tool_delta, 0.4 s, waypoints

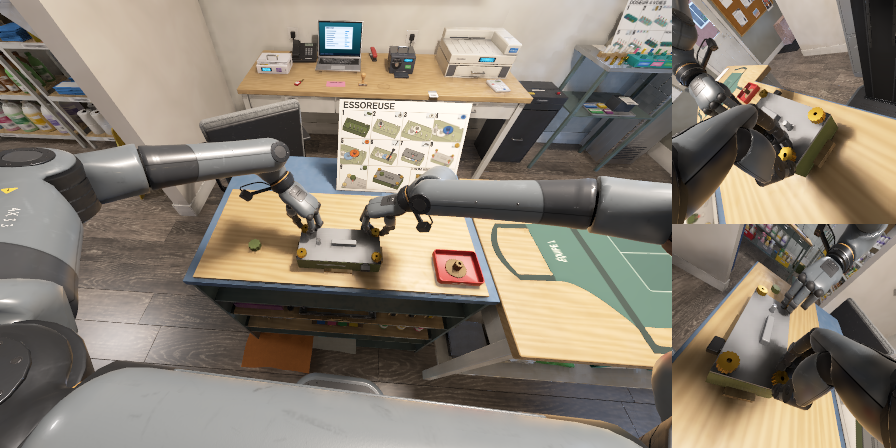R 114 562 397, 1 100 0, -95 1 33, 17, tips 16 30 123, 25 64 125, 6 62 124, -13 42 57. L -89 562 410, 0 100 0, -90 0 45, 17, tips 16 -29 123, 25 -63 125, 6 -62 125, -13 -42 56. Base. Head 6 53. Camera 645, 0 80 60, 100 0 0

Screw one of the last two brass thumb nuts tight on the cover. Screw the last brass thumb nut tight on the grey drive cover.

R502501500500500556485t502515495i499491497m500492497r500500500 L501502500499501557485t503485496i499511496m500509497r500499500 B500500500
